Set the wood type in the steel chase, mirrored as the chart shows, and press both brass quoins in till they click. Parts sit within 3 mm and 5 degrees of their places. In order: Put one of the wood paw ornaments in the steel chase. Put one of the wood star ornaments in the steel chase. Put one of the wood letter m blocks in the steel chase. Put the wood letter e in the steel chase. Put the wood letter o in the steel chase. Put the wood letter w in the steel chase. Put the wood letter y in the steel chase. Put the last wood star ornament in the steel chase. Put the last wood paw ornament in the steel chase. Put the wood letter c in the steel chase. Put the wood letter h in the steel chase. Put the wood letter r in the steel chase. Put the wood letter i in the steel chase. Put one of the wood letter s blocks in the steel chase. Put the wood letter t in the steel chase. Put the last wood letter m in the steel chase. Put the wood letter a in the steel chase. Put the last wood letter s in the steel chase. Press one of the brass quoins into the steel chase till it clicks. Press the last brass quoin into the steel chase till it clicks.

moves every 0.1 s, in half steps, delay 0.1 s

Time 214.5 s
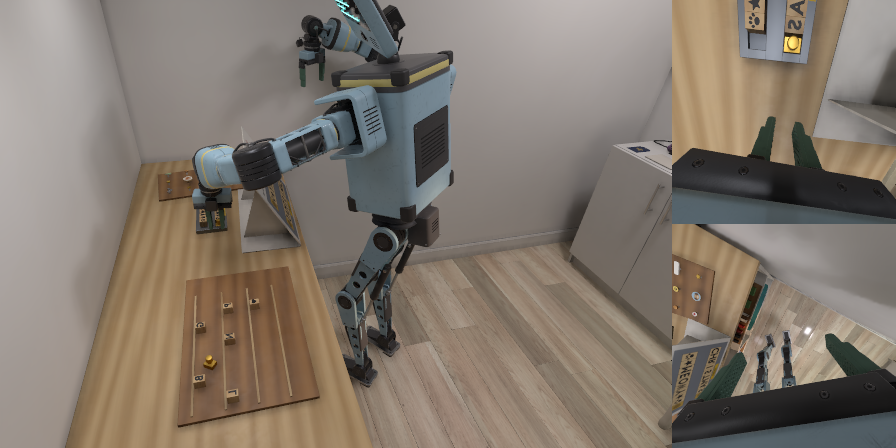C534 R478631697500600500559500581110e548605718 L409699530500600500600500509024e455617476

L527500387500516500500
L527498387500518498500
L527500387499518498500
L525500387500516500500
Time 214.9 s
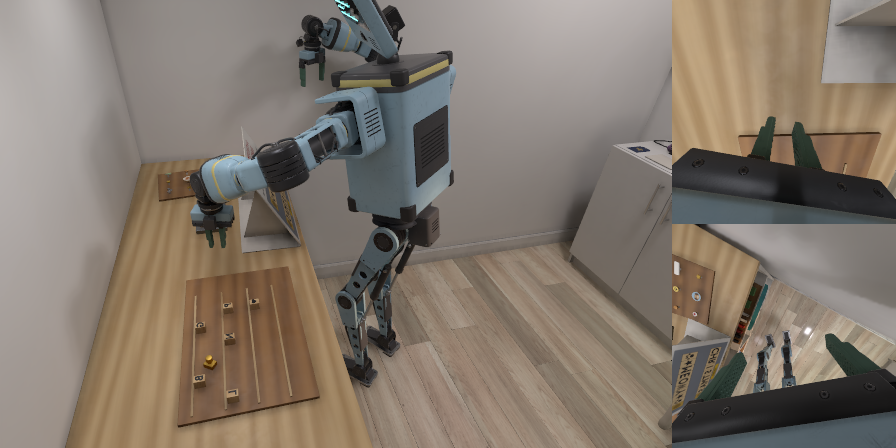C534 R478631697500600500559500581110e548605718 L415699502500600500600500494024e475610464

L525500387500516500500e563486478
L525500387498516500500e558492483
L525500389500518500500e550492487
L525500387500518500500e544494490
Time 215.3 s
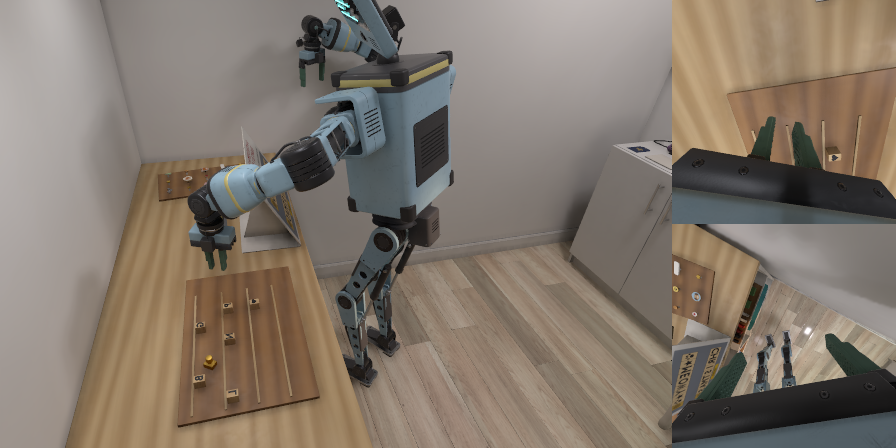C534 R478631697500600500559500581110e547605718 L420699476500600500598500481024e487608460

L525498387500516500500e539498491
L527500387498516500500e530502493
L527502387498518500500e524508495
L527500389500518500500e517514496
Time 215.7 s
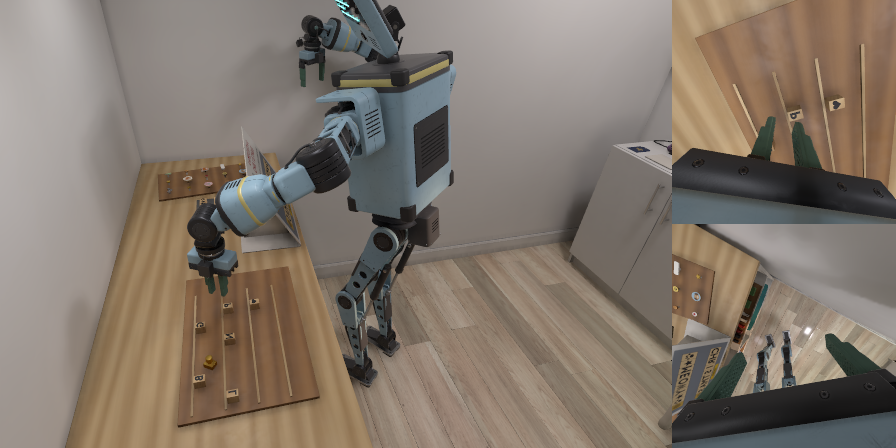C534 R478631697500600500559500581110e548605718 L426699451500600500595500469024e495608459

L524500401500516498500e509514498
L520500418498512500500e502514499
L513500447498508500500
L507500473500504500500
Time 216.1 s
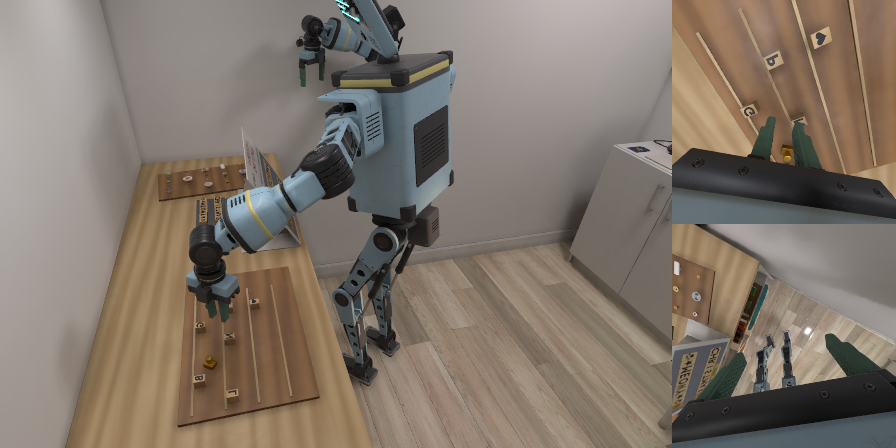C534 R478631697500600500559500581110e548605718 L430699434500600500592500461024e496611458

L500500490
hold
hold
hold
B498505500
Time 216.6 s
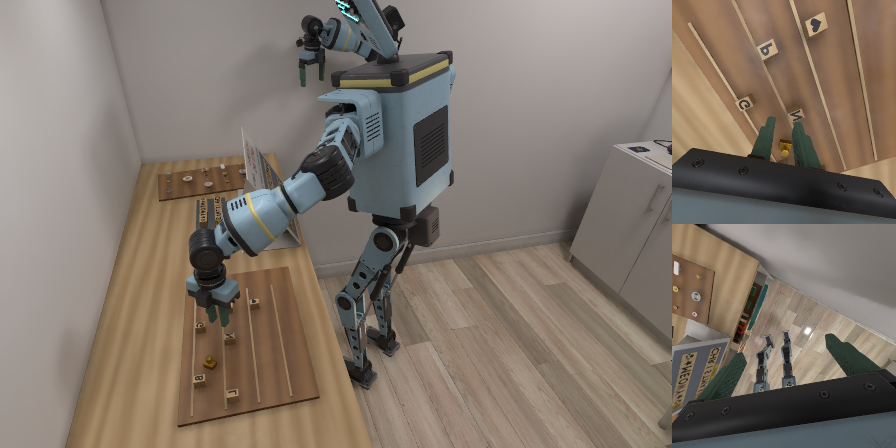C534 R478631697500600500559500581110e548605718 L430699432500600500591500460024e496612459

B495513501
L499502496 B492520502
B490526502
B490529502
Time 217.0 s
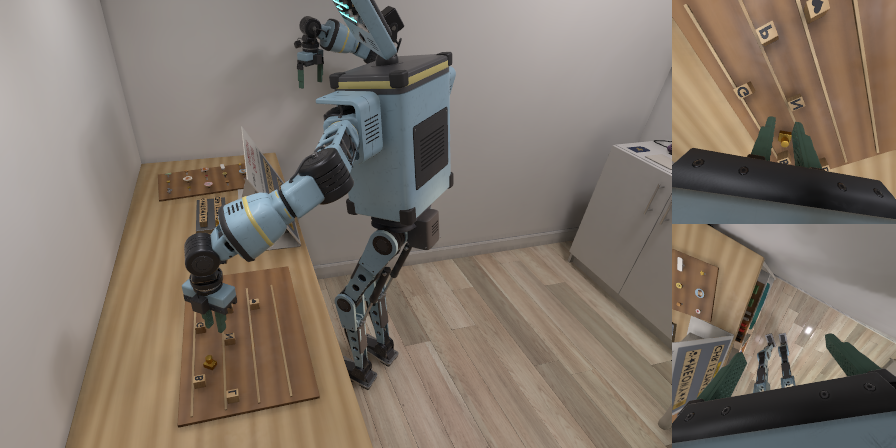C534 R476631688500600500558500581110e545605710 L429699423500600500592500460024e494612450

B490527502
B491522502
B494516501
B498507500
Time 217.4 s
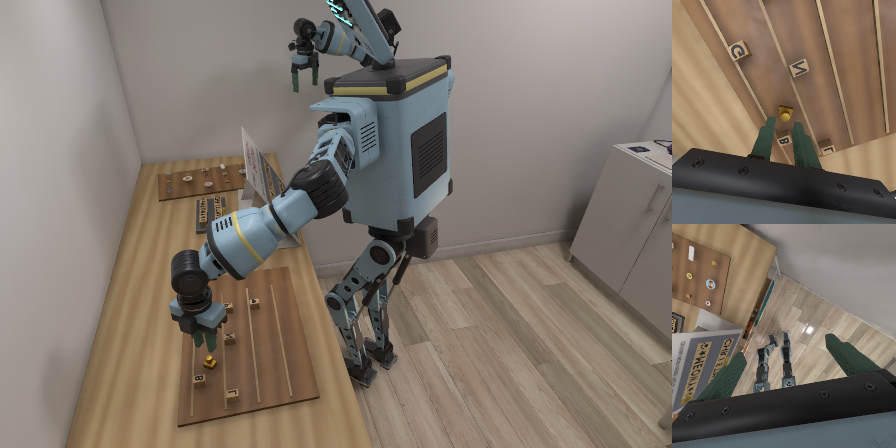C534 R472631677500600500558500582110e541605699 L427700411500600501592500460024e492612439

hold
hold
hold
hold
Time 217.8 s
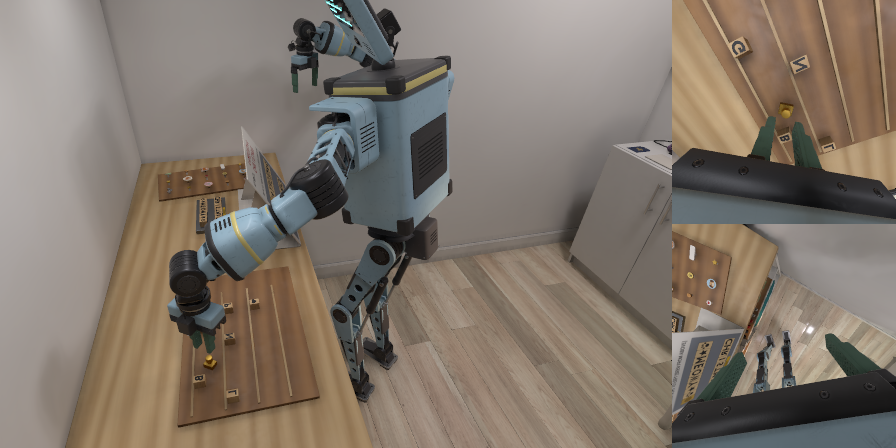C534 R472631678500600500558500582110e541605699 L426699412500600500592500460024e492612439

hold
hold
hold
L502520500500498500500
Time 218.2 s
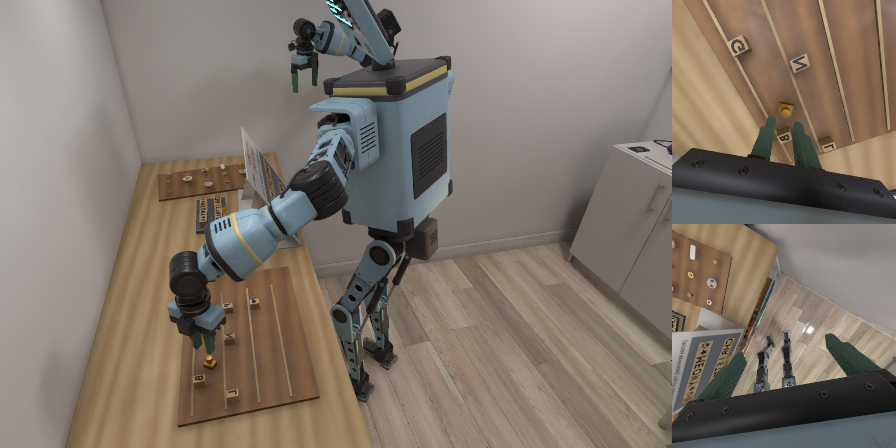C534 R472631677500600500558500582110e541605699 L426699412500600500592500460024e492612439

L504544499
L504554499500498500500
L500550500
L500532500
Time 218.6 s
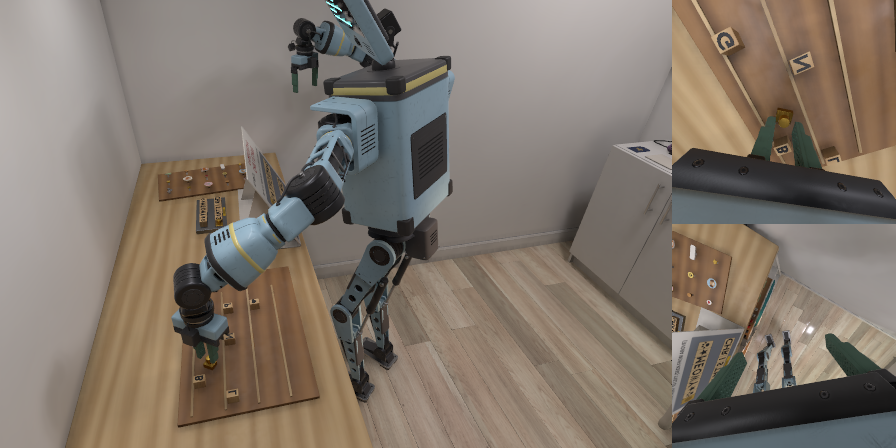C534 R472631677500600500558500582110e541605699 L427710412500600500592500462024e489616440

L500516500
hold
hold
L500500500500500500475
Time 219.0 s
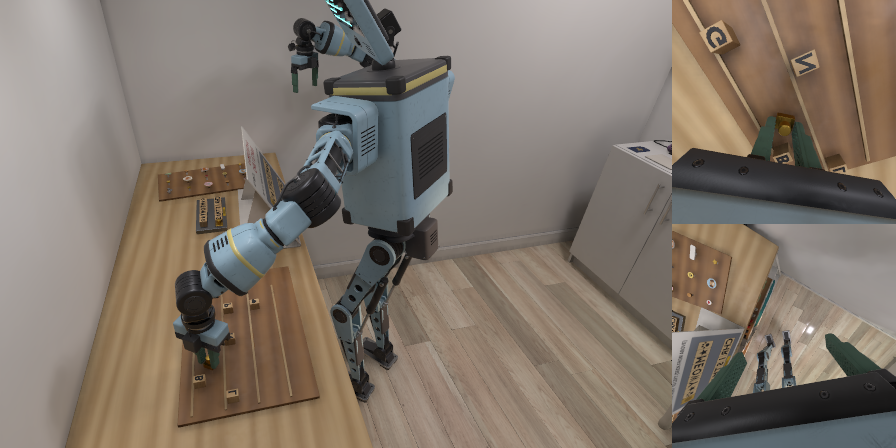C534 R472631677500600500558500582110e541605699 L427712412500600500592500462024e488617440

hold
hold
hold
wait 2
L500482500
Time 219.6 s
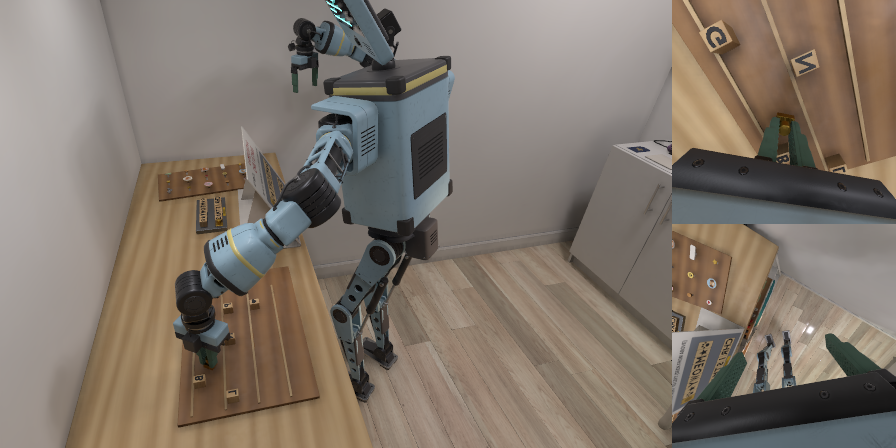C534 R472631677500600500558500582110e541605699 L427712412500600500592500462014e488617440

L500464502
L498450510500498500500e519478497
L494446525500496500500e521472499
L485462558500492500500e510472500
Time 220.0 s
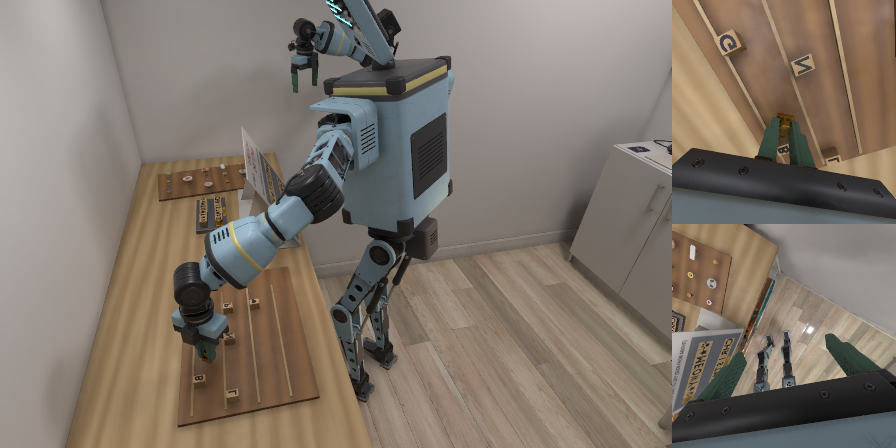C534 R472631677500600500558500582110e541605699 L426703413499600500593501463014e491612439

L475484591500490500500e498478501
L468494614500486500500e485482502
L465500623500484500500e472488505
L466502630500484500500e463494507
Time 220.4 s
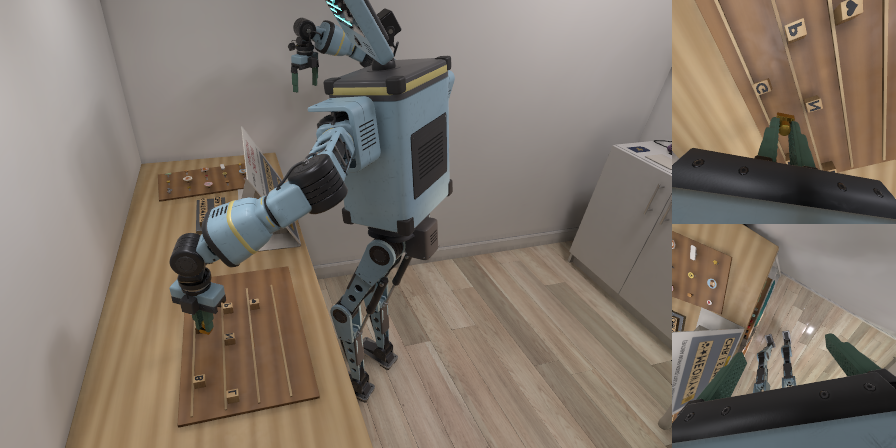C534 R472631677500600500558500582110e541605699 L422700431500600500595500470014e490608440

L466500630502484500500e457500508
L464498627502484500500e450506510
L464500627500482500500e440514516
L466502628500482500500e433518520
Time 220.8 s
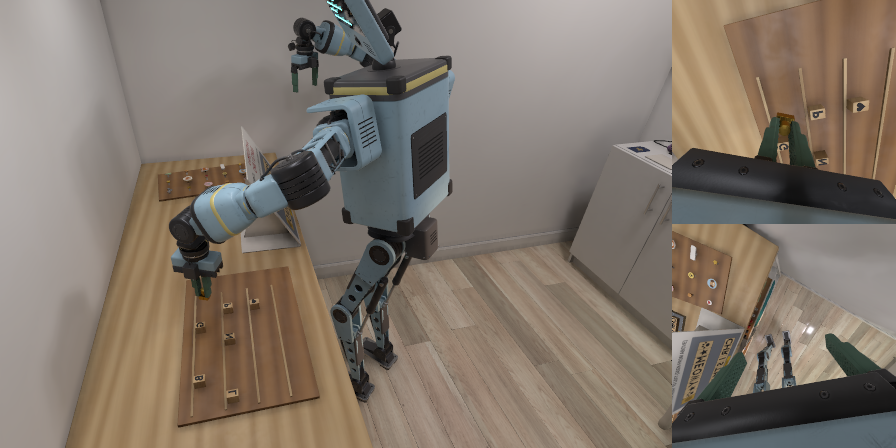C534 R472631677500600500558500582110e541605699 L414700463500600500599500483014e477608443

L466500630502484500500e428522525
L466500630502484500500e424526531
L467502626500484500500
L464500627500484502500
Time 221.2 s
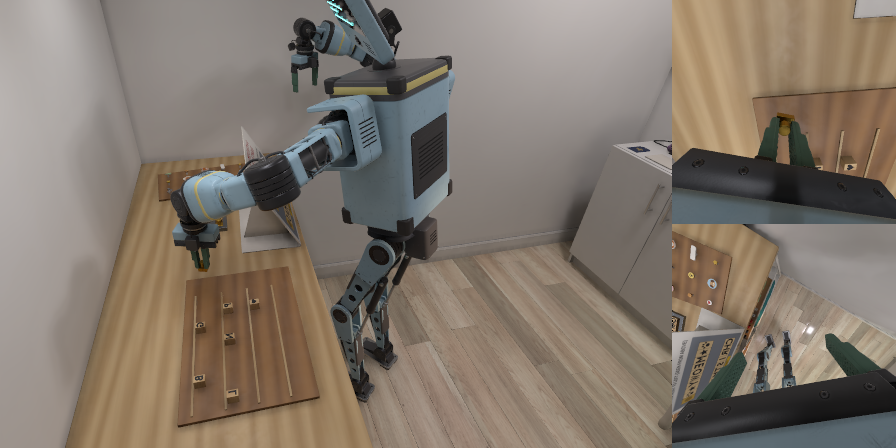C534 R472631677500600500558500582110e541605699 L406700492500600500600500496014e460614450

L466500630500484500500
L466500628502484500500
L466500628502482500500
L466504628500482500500
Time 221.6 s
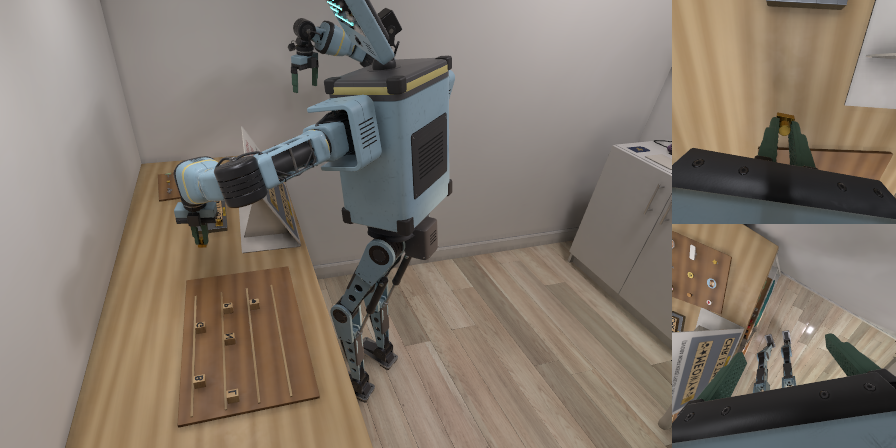C534 R472631677500600500558500582110e541604699 L400700517500600500600500506014e446619460

L466510628500484502500
L468516618501486502500
L472522602502488500500
L481520569500492500500e468514564
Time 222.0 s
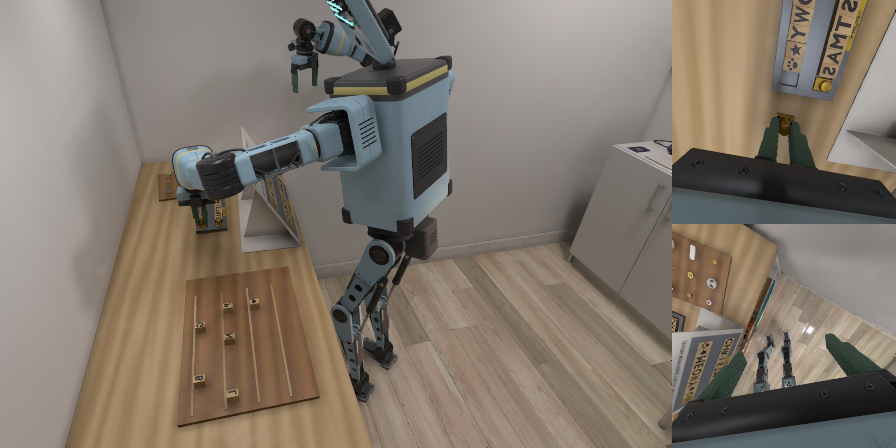C534 R472631677500600500558500582110e541604699 L392703548500600500598500520014e428627485

L489514534500496502500
L497508512
L500500502
hold
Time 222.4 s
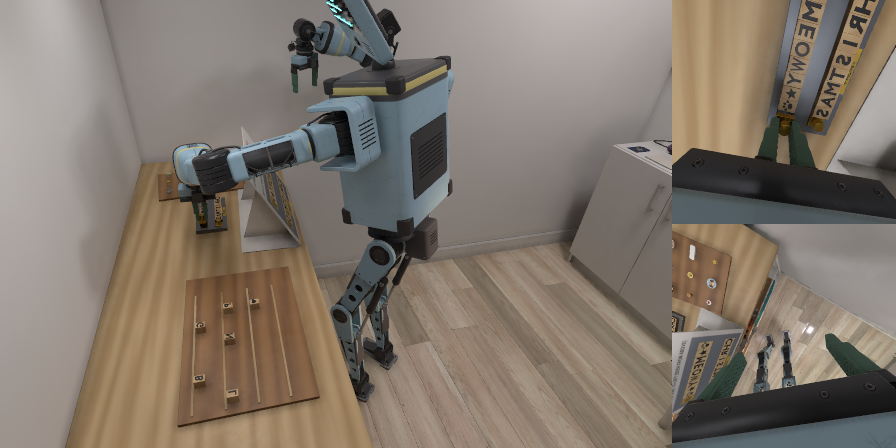C534 R472631677500600500558500582110e541605699 L390705555500600500597500523014e426628489

hold
L500506500
L500510498500502500500
L500516498
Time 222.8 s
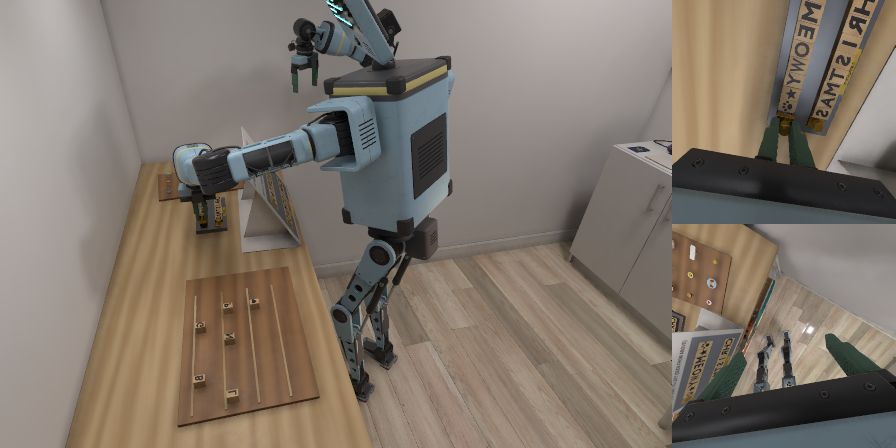C534 R472631677500600500558500582110e541605699 L390706555500600500597500523014e426628490

L500520498500502500500
L500520500
L500518500
L500514500
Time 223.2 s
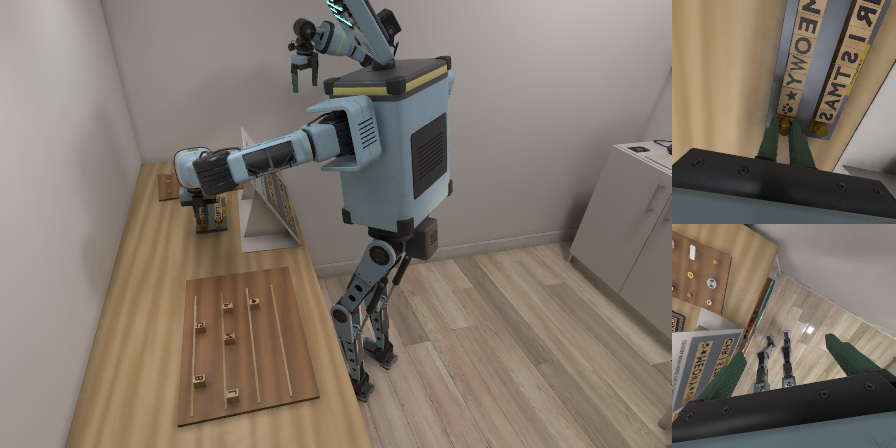C534 R472631677500600500558500582110e541605699 L390710555500600500598500522014e426629490

L500512500
hold
L500504498
hold
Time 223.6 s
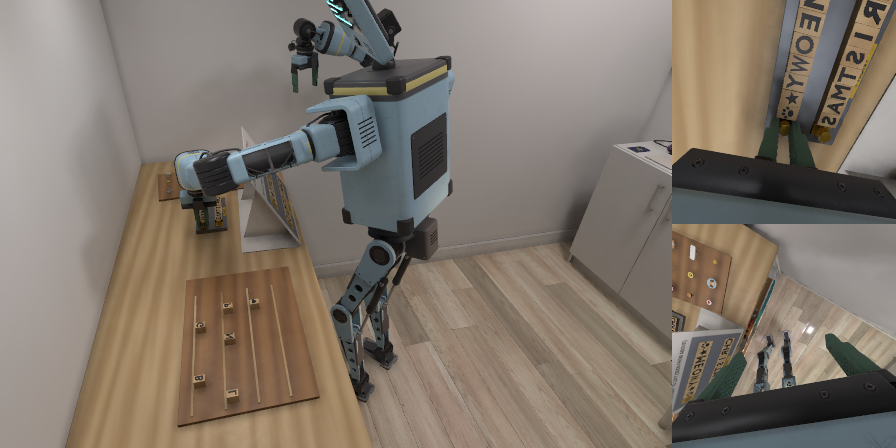C534 R472631677500600500558500582110e541605699 L390712555499600500598500522014e426630491

hold
L500506500
L500510500
L500514500
L500518498
L500520498
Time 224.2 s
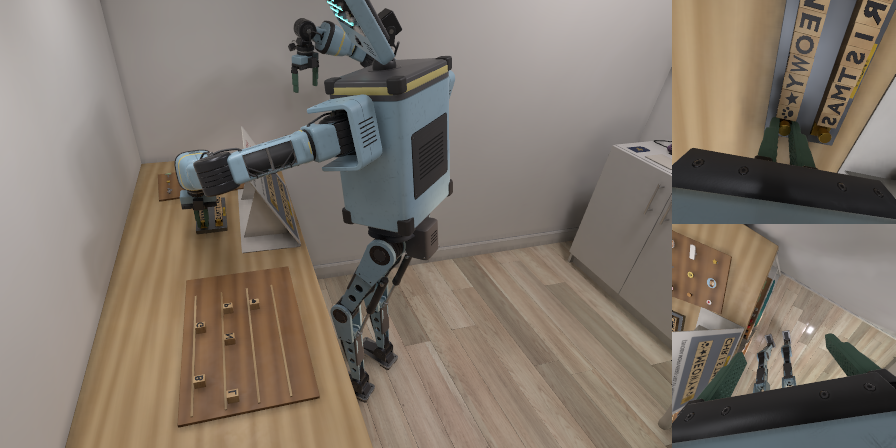C534 R472631677500600500558500582110e541605699 L390712555499600500598501522014e426630491

hold
L500512498
L500504498
L500500500
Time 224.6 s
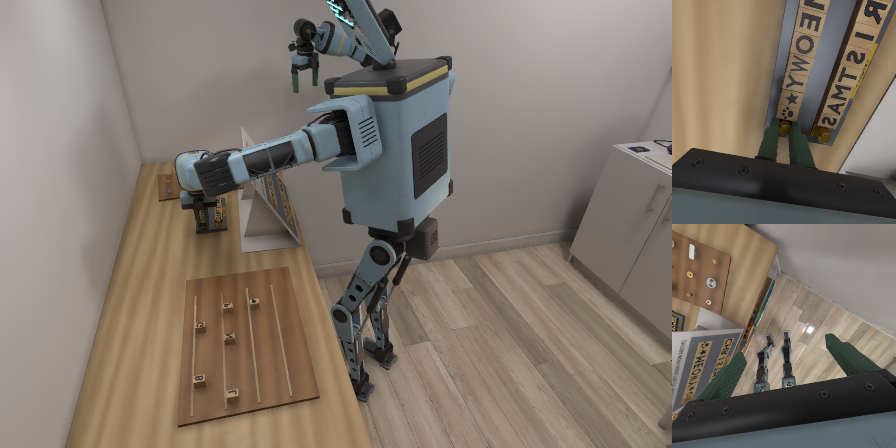C534 R472631677500600500558500582110e541605699 L390712555499600500598501522014e426631491

L500496500
hold
hold
hold
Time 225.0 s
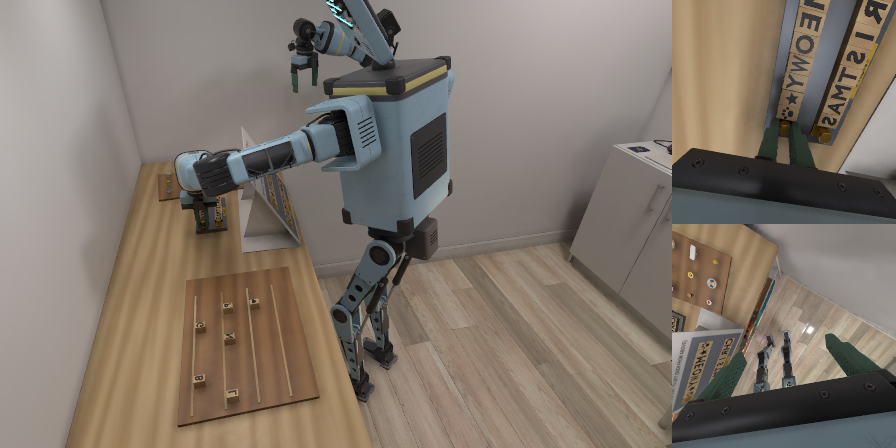C534 R472631677500600500558500582110e541605699 L390712555500600500598500522014e426631491

hold
L500500500
hold
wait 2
L500500500500500500511
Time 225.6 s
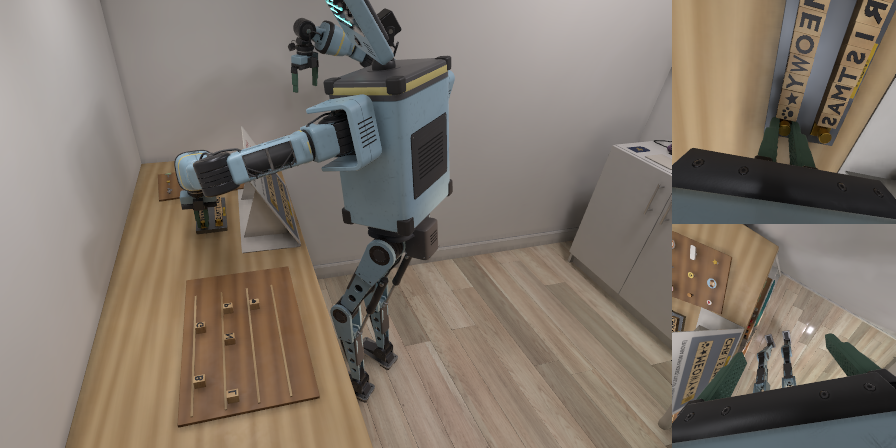C534 R472631677500600500558500582110e541605699 L390712555500600500598500522014e426631491

hold
hold
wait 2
L502494500
L502482500500500500534
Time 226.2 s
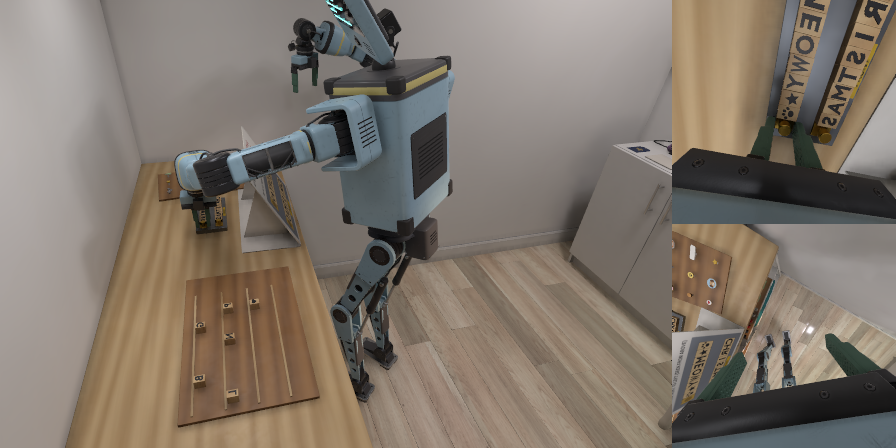C534 R472631677500600500558500582110e541605699 L390712555500600500598500522025e426630491

L501456504
L501432511
L505412530
L511404548
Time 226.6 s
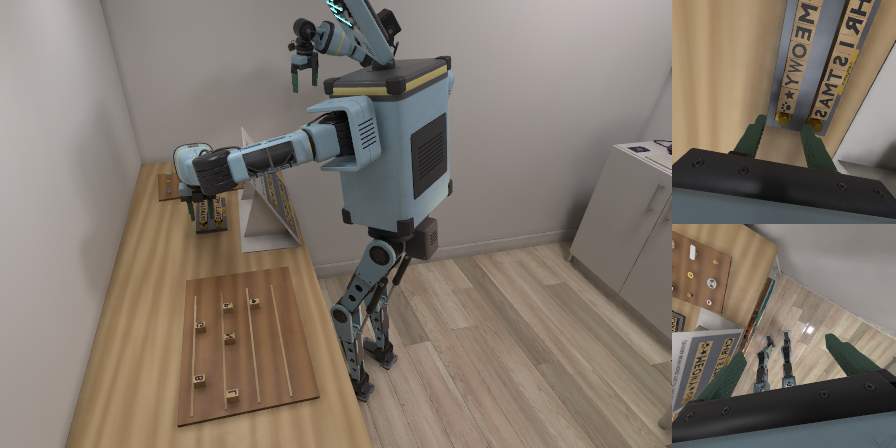C534 R472631677500600500558500582110e541605699 L390703556499600500598501522057e426627489

L511412556
L509428554
L507452539
L505476522
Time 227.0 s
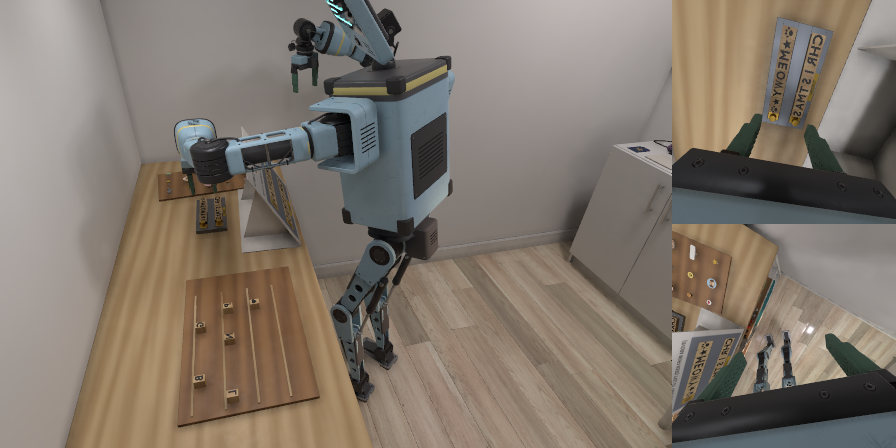C534 R472631677500600500558500582110e541605699 L393684567499600500598501522059e423622495

L502492509
hold
L500500500
hold
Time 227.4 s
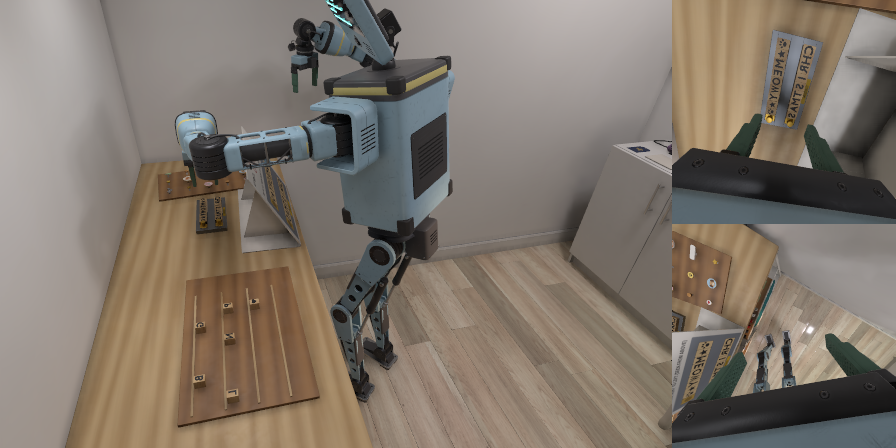C534 R472631677500600500558500582110e541605699 L393680570499600500598501522059e423622497

L500500500500500498480
L500496500
L500490498
L504470499500500498500
L507448498501500494500e499476498
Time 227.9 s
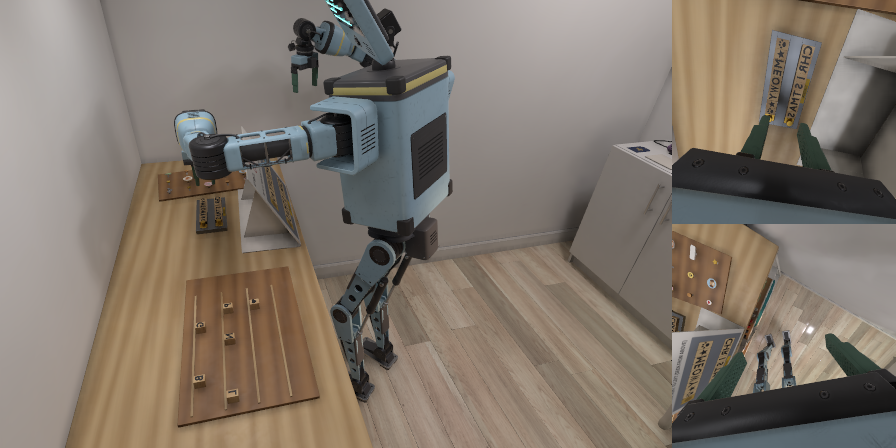C534 R472631677500600500558500582110e541605699 L393679570501600500598499522039e423621497

L509430498503500488500
L513420497503500480500
L515414498504498474500
L516414500507498471500
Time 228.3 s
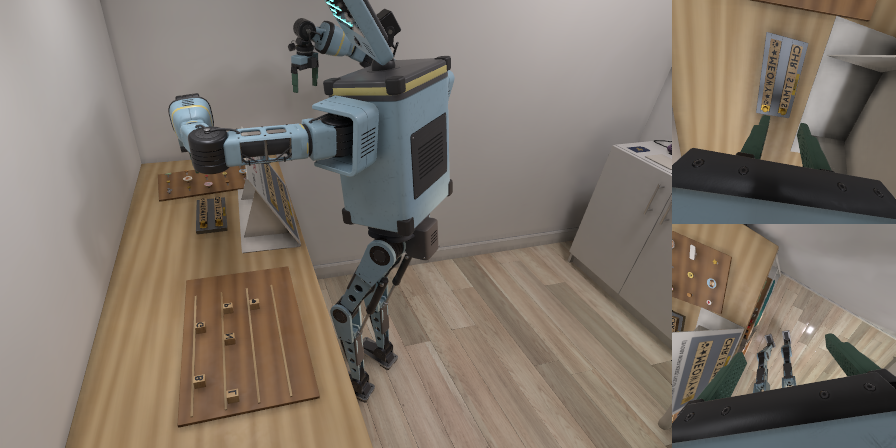C534 R472631677500600500558500582110e541605699 L396662569512599503597488522039e422615498

L518414500508500469500
L523416500506500468500
L546438505505500470500
L571464512507500473500
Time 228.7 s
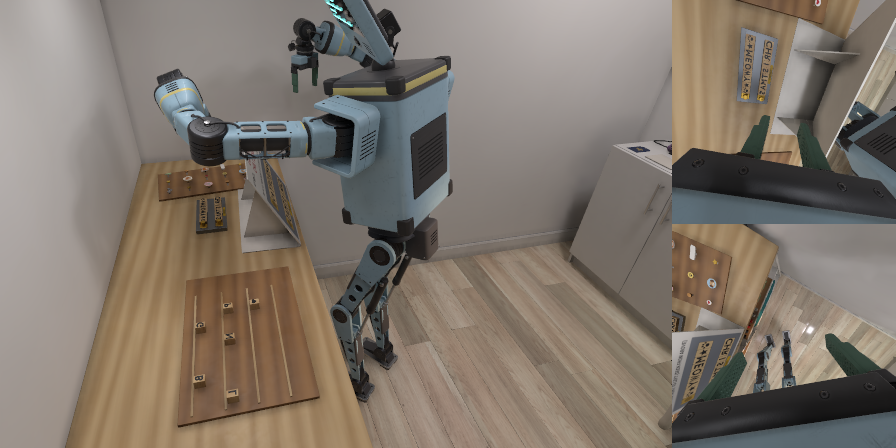C534 R472631677500600500558500582110e541605699 L401644569534594508591465521039e422611500

L585486515505500479500
L584502517504500484500e507504481
L572520518502500490500
L554536516
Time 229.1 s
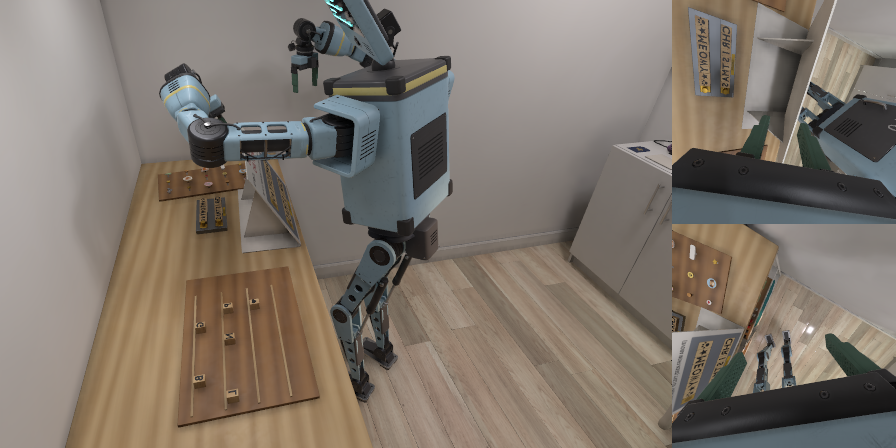C534 R472631677500600500558500582110e541604699 L419641572547587511585451519039e423612496

L532536510
L515518506500500498500
hold
L502502500
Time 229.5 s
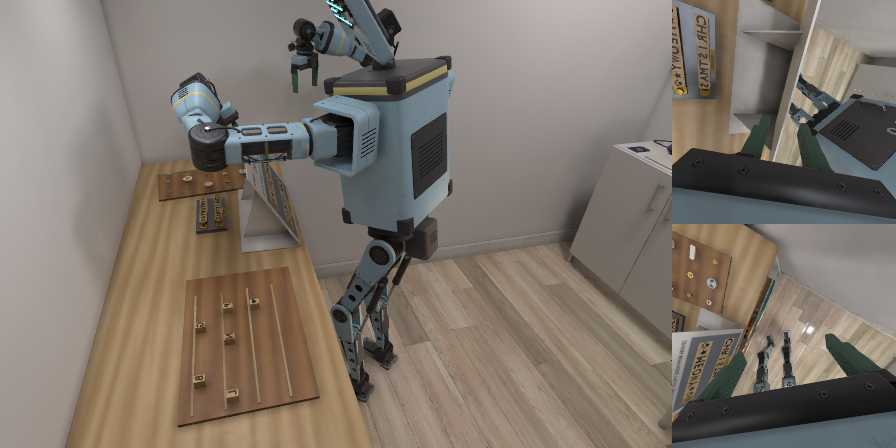C534 R472631677500600500558500582110e541605699 L425647574549587511584450519039e423614496

hold
hold
L508512502
L516526504
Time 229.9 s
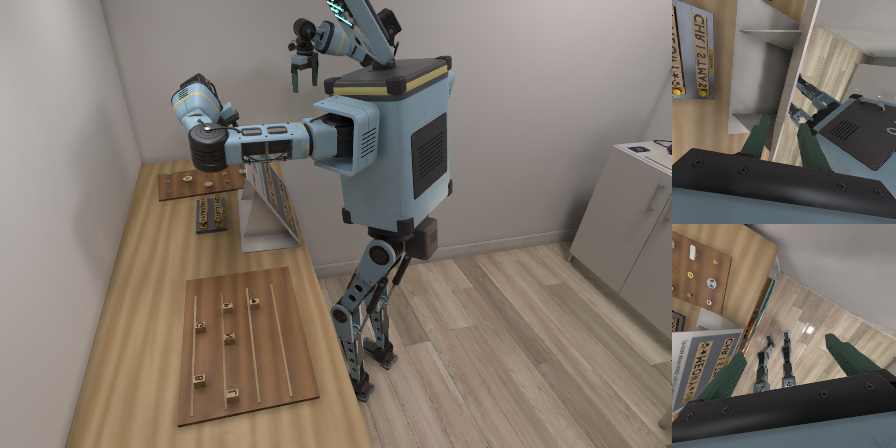C534 R472631677500600500558500582110e541605699 L426648575549587511584450519039e423615495

L521534505502502500500
L521534505
L520532503
L516526502
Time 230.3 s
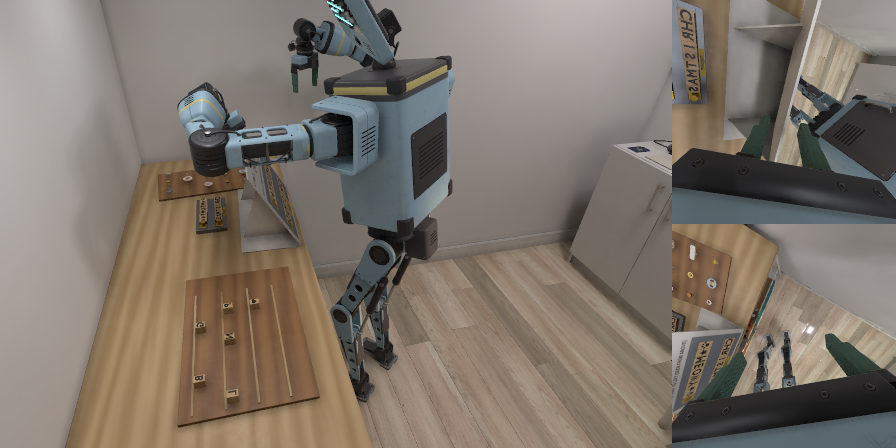C534 R472631677500600500558500582110e541605699 L430655576549587511585450518039e423617495

L508516502
L504508501
hold
hold
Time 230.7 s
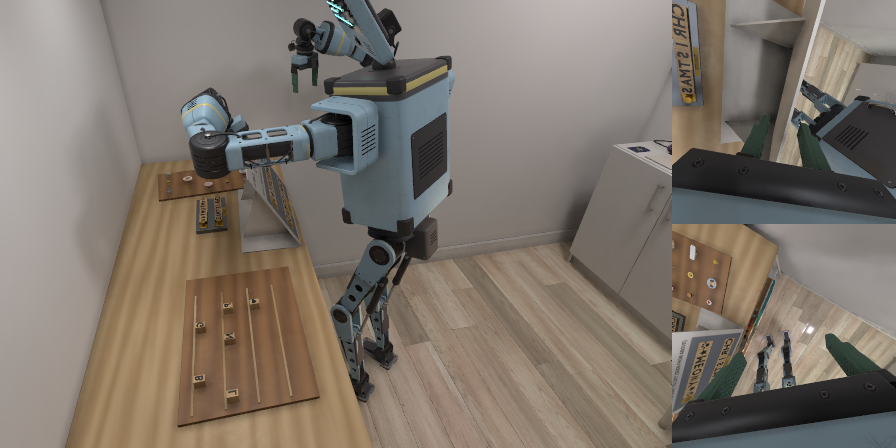C534 R472631677500600500558500582110e541605699 L432658576549587511585450518039e424619494

L500500500500500500460
hold
hold
hold
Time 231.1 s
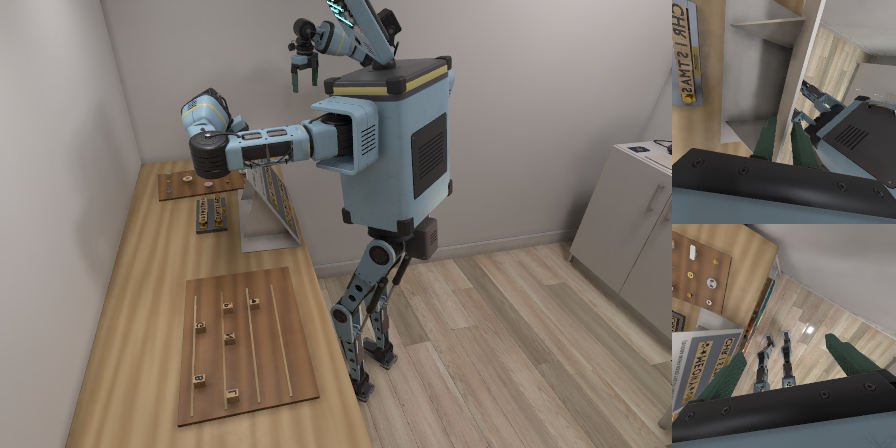C534 R472631677500600500558500582110e541605699 L432658576549587511585450518014e424619494

hold
hold
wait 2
L499500496
L500500490
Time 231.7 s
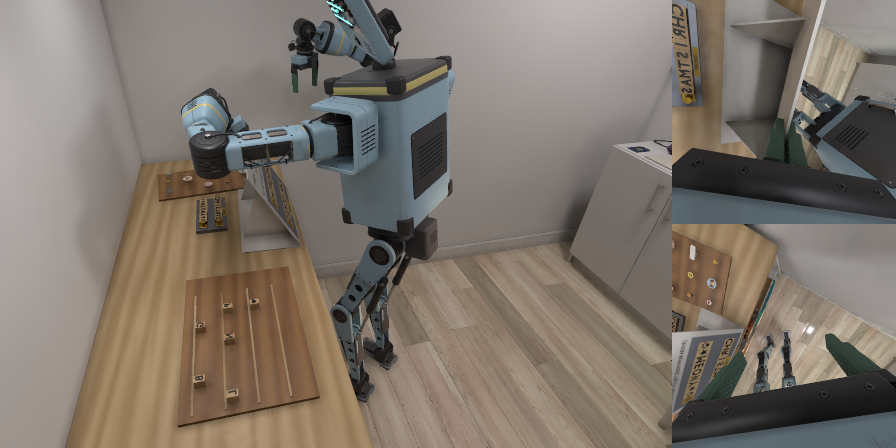C534 R472631677500600500558500582110e541605699 L432658576549587511585450518003e424619494

L502498482
L502498476
L501500469
L502500468
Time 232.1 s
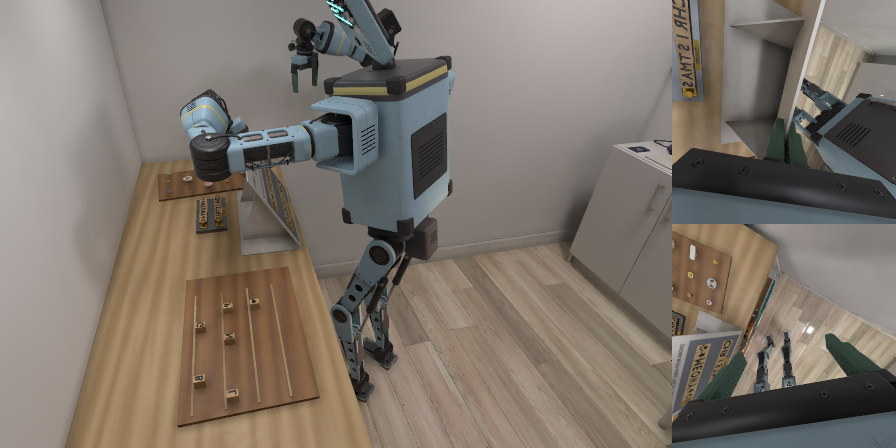C534 R472631677500600500558500582110e541605699 L432658571549587512585450518003e425619491

L504498468
L504498468
L501500469
L500500473
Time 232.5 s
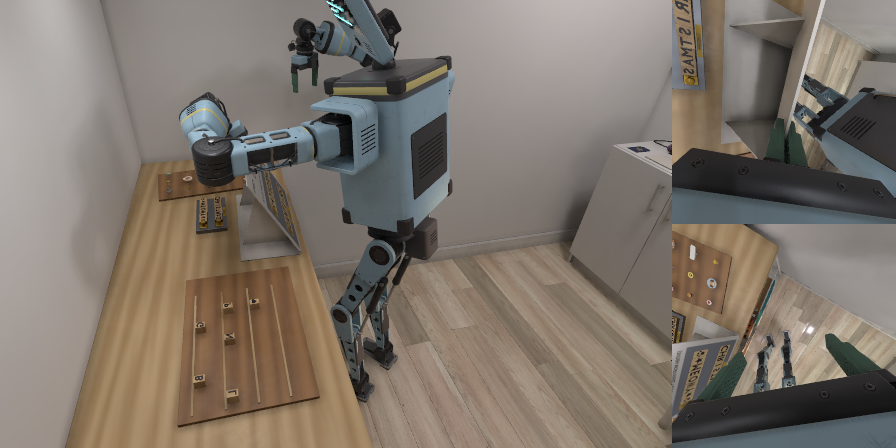C534 R472631677500600500558500582110e541605699 L433658564549587512585450518003e429618483

L501498480
L501498486
hold
hold
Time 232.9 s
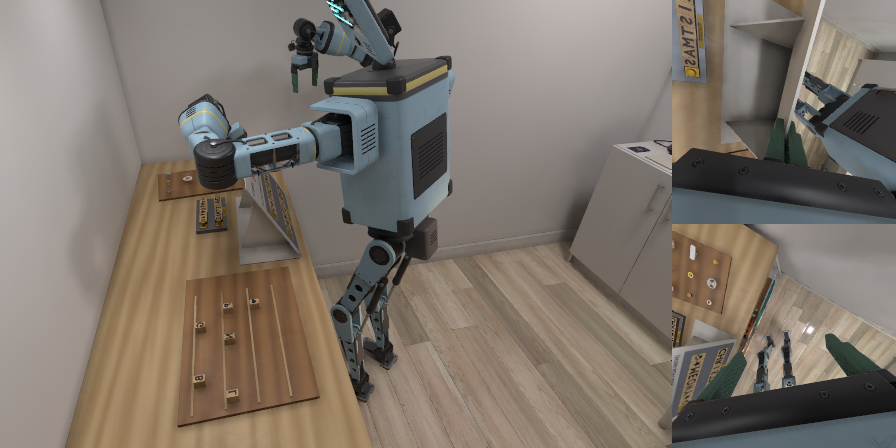C534 R472631677500600500558500582110e541605699 L433658560549587512585450518003e430618480

L500500500
hold
L500500500498500500537
hold
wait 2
